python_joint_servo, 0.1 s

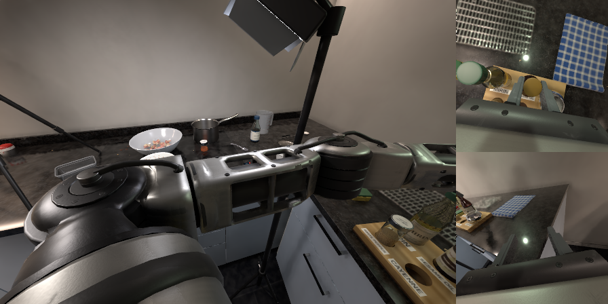R joints -51 22 72 108 -64 56 -65, 224 -562 131, 95 5 -31, 5 -100 0, 62. L joints 88 -13 -81 36 -110 66 23, 637 -110 169, 45 -23 -86, -46 -89 0, 31. Torso joints 482. Base. Head 55 32. Camera 92 73 477, 49 69 -53, 82 -57 0
right.servo_j([-0.893, 0.379, 1.253, 1.886, -1.112, 0.983, -1.135])
right.gripper.move(0.062)
left.servo_j([1.541, -0.221, -1.407, 0.620, -1.920, 1.152, 0.393])
left.gripper.move(0.031)
torso.move(0.482)
base.move(0.000, 0.000, 0.000)
head.move(0.960, 0.559)

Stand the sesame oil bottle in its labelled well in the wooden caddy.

right.servo_j([-0.893, 0.378, 1.254, 1.885, -1.111, 0.984, -1.136])
left.servo_j([1.534, -0.219, -1.411, 0.625, -1.924, 1.145, 0.398])
left.gripper.move(0.027)
